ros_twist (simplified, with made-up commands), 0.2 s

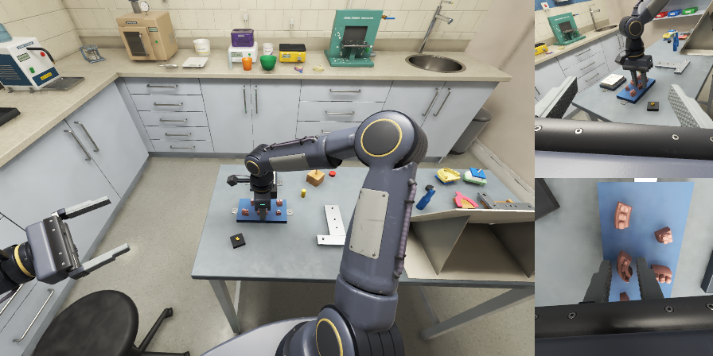R 477 -187 35, 0 0 -100, 95 -32 0, 30. L 411 169 247, 27 -96 -7, -93 -24 -29, 110. Base. Camera 48 -30 643, 66 -27 -70, -38 -93 0

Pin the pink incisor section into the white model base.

right_twist: {linear: {x: 0.002, y: -0.003, z: -0.016}, angular: {x: 0.00, y: 0.00, z: 0.00}}
right_gripper: {position: 0.030}
left_twist: {linear: {x: 0.000, y: 0.000, z: 0.000}, angular: {x: 0.00, y: 0.00, z: 0.00}}
left_gripper: {position: 0.110}
cmd_vel: {linear: {x: 0.000, y: 0.000}, angular: {z: 0.00}}
